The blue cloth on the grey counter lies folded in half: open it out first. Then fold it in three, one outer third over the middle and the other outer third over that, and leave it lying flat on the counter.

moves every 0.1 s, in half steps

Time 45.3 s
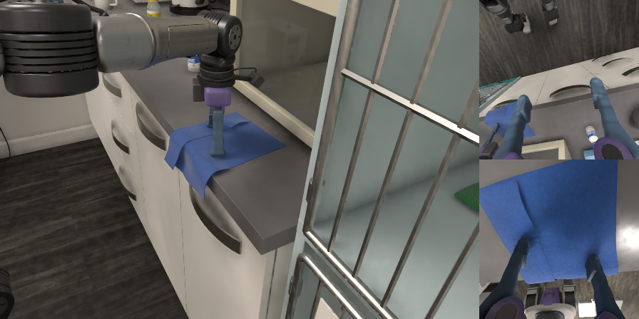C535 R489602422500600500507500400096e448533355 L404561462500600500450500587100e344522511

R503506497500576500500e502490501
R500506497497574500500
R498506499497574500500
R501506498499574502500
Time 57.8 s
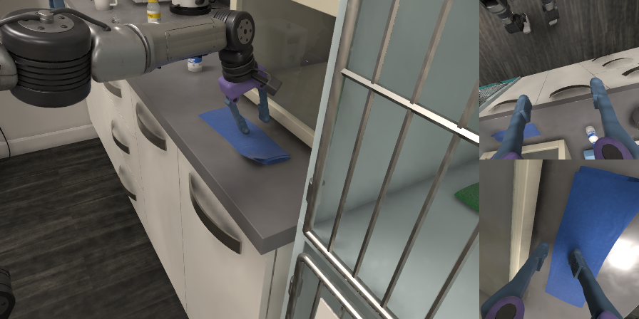C535 R510598435528595516418532453036e441540366 L404561462500600500450500587100e344523511

R509462505503500497520
R491438495496500507500
R469420484490500518530
R461424477487498521500
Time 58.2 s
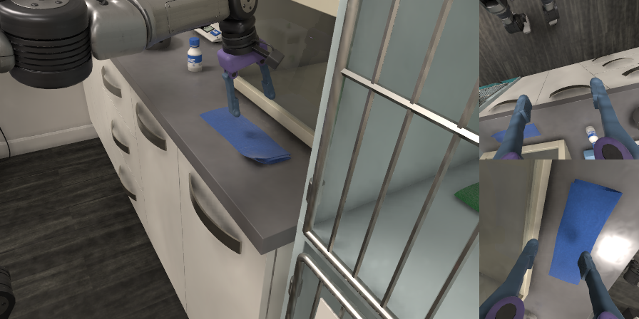C535 R506584433521597512416524452079e442533366 L404561462500600500450500587100e344523511

R463448479489498519500
R464466480490500518500
R464470480490500518520
R456468475490500518500
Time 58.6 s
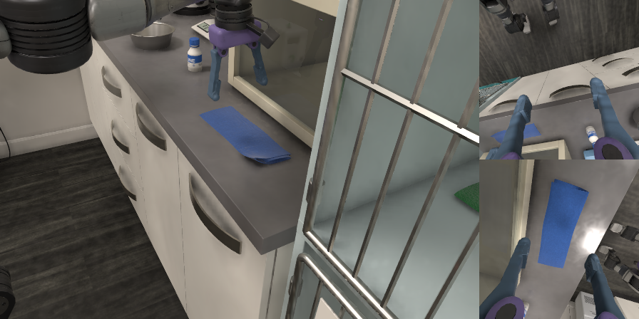C535 R498575428508600505414509450100e443528365 L404561462500600500450500587100e344523511

R442468466490500518500
R452476470491500513500
R478490486
hold
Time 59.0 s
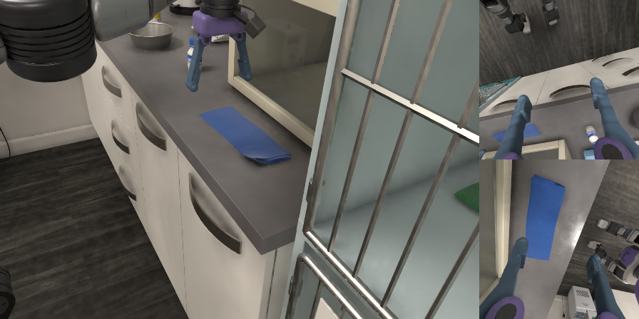C535 R491571424501600500414501450100e447527357 L404561462500600500450500587100e344523511

hold
hold
hold
R517514486500500500470
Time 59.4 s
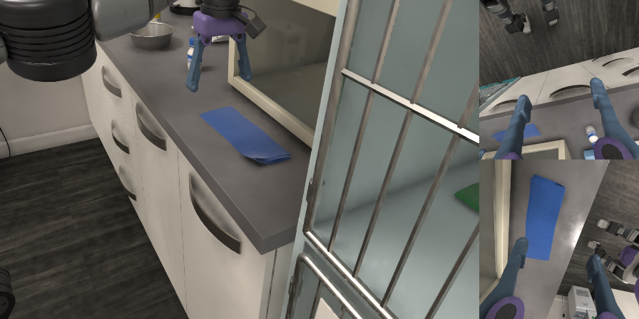C535 R491571423500600500414500450100e447527358 L404561462500600500450500587100e344523511

R539530470500500500460
R555548458500500500460
R561558450500500500460
R559566450503500497460
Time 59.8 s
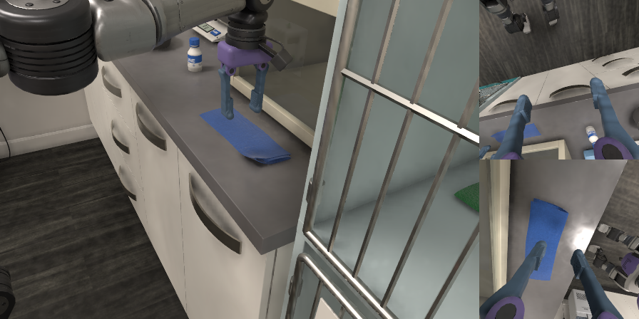C535 R503583414500600500414500450036e447530356 L404561462500600500450500587100e344523511

R552572455504500495469
R540568466502500494500
R528558477502500494500
R516546487
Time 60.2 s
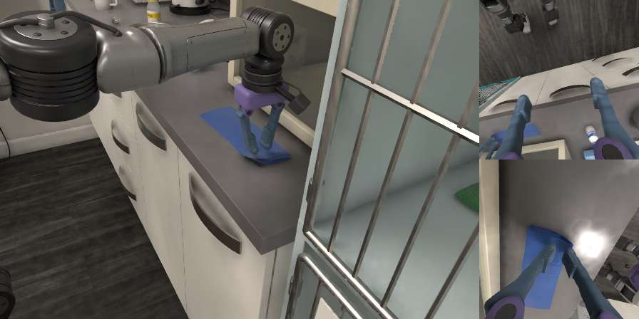C535 R511597407503600502414504450013e448537354 L404561462500600500450500587100e344523511

R509534492501502496500
R503524497
R501516498
R502508501
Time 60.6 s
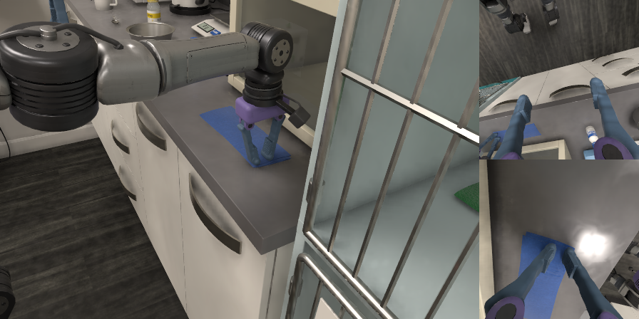C535 R512601406505600503413506450013e448540353 L404561462500600500450500587100e344523511

R500506500
hold
hold
R499494502
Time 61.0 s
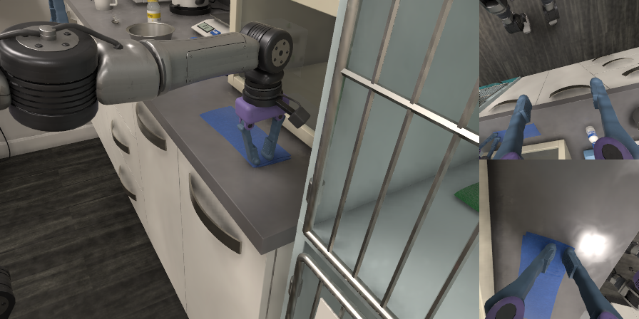C535 R511601406505600503413506450013e448540353 L404561462500600500450500587100e344523511

R496478502500500503527
R486448501498500506500
R473422501495500509540
R459414502496500507540
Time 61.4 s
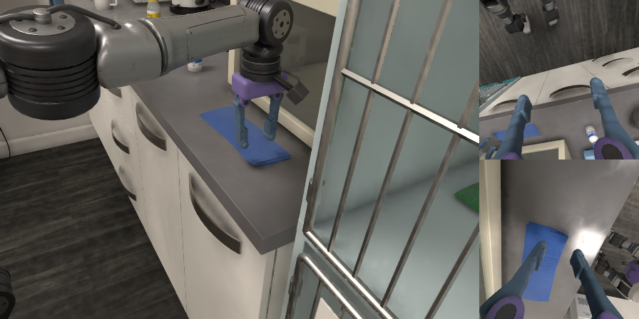C535 R507588406501600501413501450056e449535352 L404561462500600500450500587100e344523511

R451420502497500503540
R449434501499500502540
R453450502
R472472502
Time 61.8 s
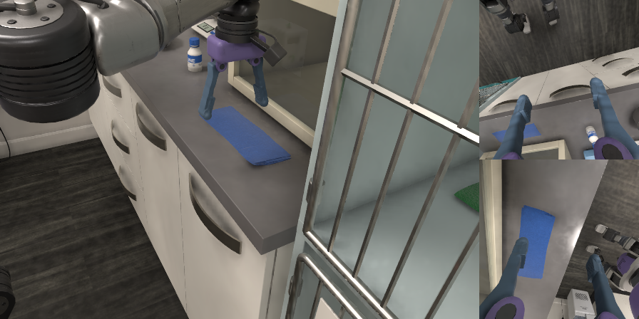C535 R497575407500600500413500450099e452530342 L404561462500600500450500587100e344523511

hold
R500500500
hold
hold
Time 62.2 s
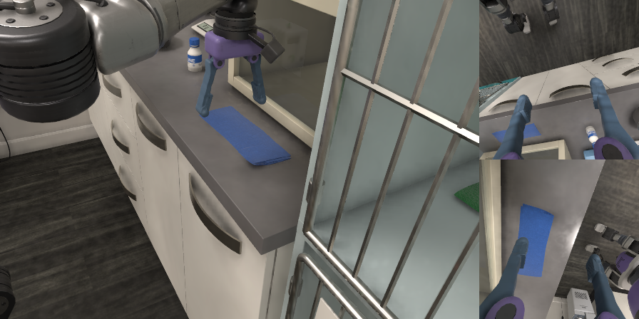C535 R497575407500600500413500450099e452530341 L404561462500600500450500587100e344523511

hold
hold
hold
hold
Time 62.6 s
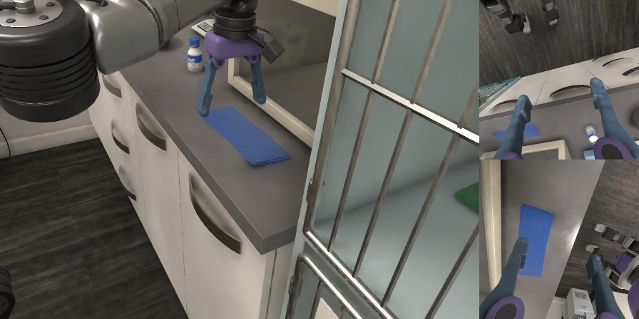C535 R497575407500600500413500450099e452530341 L404561462500600500450500587100e344523511

hold
hold
hold
hold
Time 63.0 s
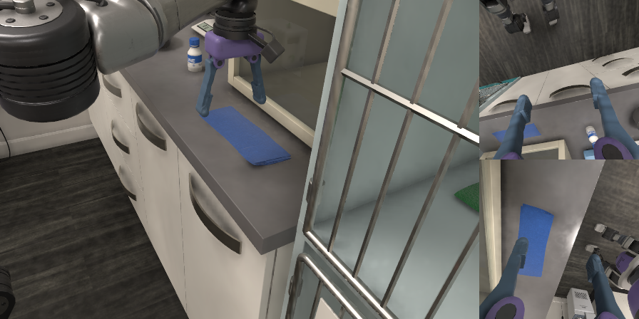C535 R497575407500600500413500450099e452530341 L404561462500600500450500587100e344523511

done
